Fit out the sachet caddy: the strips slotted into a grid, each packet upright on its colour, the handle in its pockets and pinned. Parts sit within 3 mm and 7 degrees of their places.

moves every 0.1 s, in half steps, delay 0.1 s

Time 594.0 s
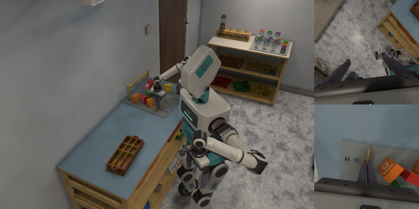C538 R497862705500600500416500555004e559753704 L544778454500600500459500591128e611745446

hold
hold
R500488500
R499470498
R496444495
R490424488500504500500e520480490
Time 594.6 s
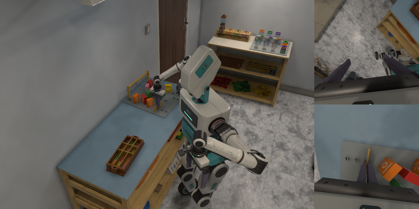C538 R496859705500600500416500555004e560752703 L544778454500600500459500591128e611745446

R478416467500508500500e508484493
R464422448500514500500e487488500
R450446429499520498500e461496509
R440468418499522498500e436506515
R435484413500524500500e425512516
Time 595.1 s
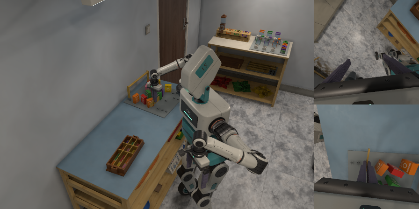C538 R487839692500600500424500565004e555748703 L544778454500600500459500591128e611745446

R434492411498524501500e414522513
R436494410498524501500
R434492411501524502500
R435492409501524502500
R437494408498526501500
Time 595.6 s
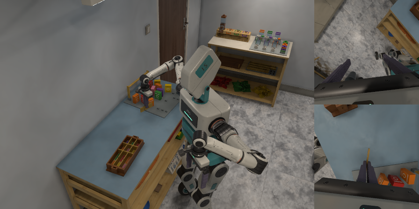C538 R471836670500600500438500579004e535753705 L544778454500600500459500591128e611745446

R439496407498526501500
R443496406501526502500
R447498405501526502500
R449498405500526500500
R452498402498526501500
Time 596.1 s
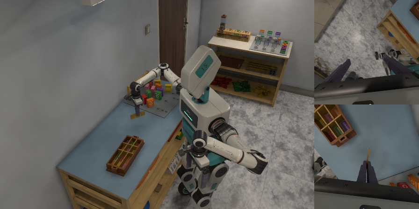C538 R455835644500600500459500591004e507766698 L544778454500600500459500591128e611745446

R453500399499528502500e417534437
R457502398501528502500
R461502397501528502500
R465504396500528500500
R467504395498528501500
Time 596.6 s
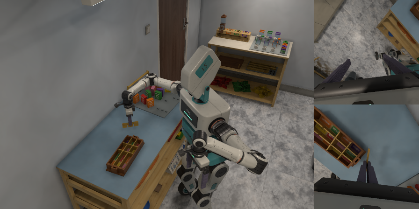C538 R443835616500600500484500599004e484776679 L544778454500600500459500591128e611745446

R469504395499528502500
R473506395501528502500
R476508392501528502500
R478508392499530502500
R479510394499530502500
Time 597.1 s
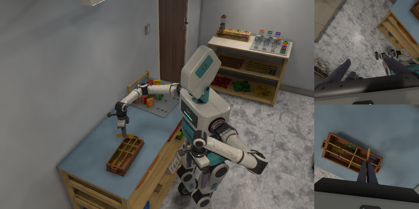C538 R435837584501600501514499599004e469781646 L544778454500600500459500591128e611745446

R479512394498528501500
R482518397498526501500
R485528406499524502500
R488534439499516502500
R491534471499508502500
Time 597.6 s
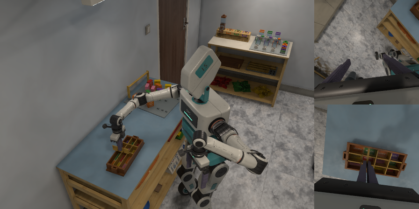C538 R431841559501600501537499593004e467781623 L544779454500600500459500591128e611745446

R496526493
R500516500
R501508502
R500506500
hold
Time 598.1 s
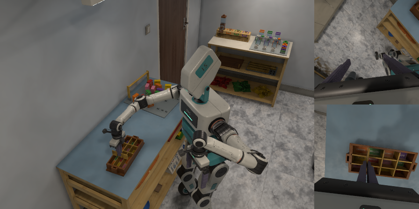C538 R430847555500600500540500592004e468784620 L544778454500600500459500591128e611745446

hold
hold
R500506500
R501514502500498500500
R502518501
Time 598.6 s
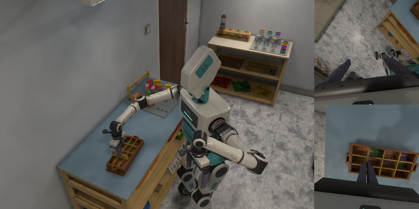C538 R430848555500600500540500592004e468784620 L544778454500600500459500591128e611745446

R500518500
R500522500
R500526500
R500522500
R500518500
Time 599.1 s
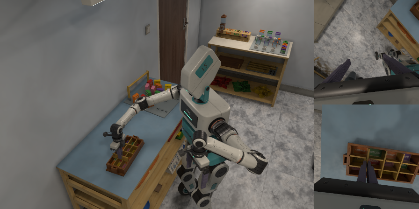C538 R430855555500600500539500592004e469787620 L544778454500600500459500591128e611745446

R500516500
R500514500
R500518500
R500522500
R500520500
